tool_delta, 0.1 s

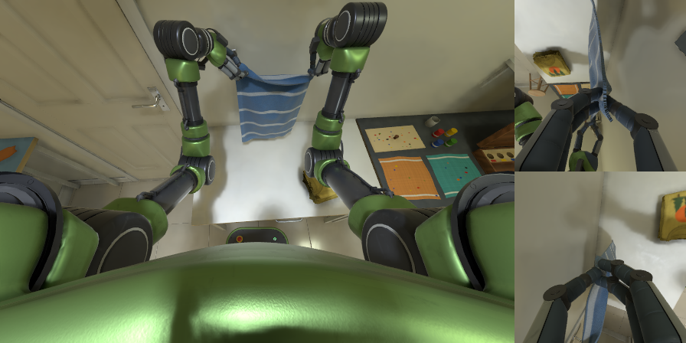R 194 398 557, 1 95 31, 28 29 -91, 0, tips 0 -7 144, 12 5 146, -12 -2 144. L -52 398 546, 62 76 20, -10 -17 98, 0, tips 0 9 145, 12 -4 148, -12 -5 147. Base. Head 0 66. Camera 1656, 0 91 40, 100 0 0

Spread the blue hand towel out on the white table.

R500500500t500525485i500478488m500487492 L500500500500500500501t500473484i500524486m500523487 B500500500
